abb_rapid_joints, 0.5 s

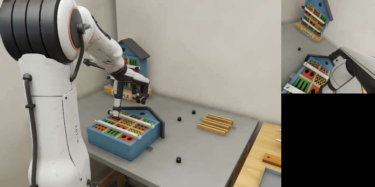R joints -42 -3 116 -42 43 40, 498 327 949, 1 1 -100, 98 19 1, 136, tips 21 -15 175, 33 145 178, 9 148 178, -14 58 94, -31 55 84. Torso joints 392. Base. Camera -73 -354 1384, 63 67 -39, 73 -69 -2
MoveAbsJ [-41.8,-2.6,116.2,-41.7,42.8,39.7], vmax, fine, tool0;
g_MoveTo 136.3;
Set_thumb [21.4,-15.2,175.3];
Set_index [33.0,145.4,178.1];
Set_middle [9.1,147.7,177.8];
Set_ring [-13.8,57.6,93.5];
Set_little [-30.7,55.4,84.3];
Set_torso [392.3];
Set_base [0.0,0.0,0.0];

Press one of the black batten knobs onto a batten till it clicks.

MoveAbsJ [-44.8,2.3,110.3,-43.7,45.5,41.9], vmax, fine, tool0;
g_MoveTo 115.7;
Set_thumb [21.3,-0.6,176.8];
Set_index [33.2,134.8,178.3];
Set_middle [9.2,133.9,177.8];
Set_little [-30.4,55.4,84.5];
Set_base [0.1,0.0,0.0];
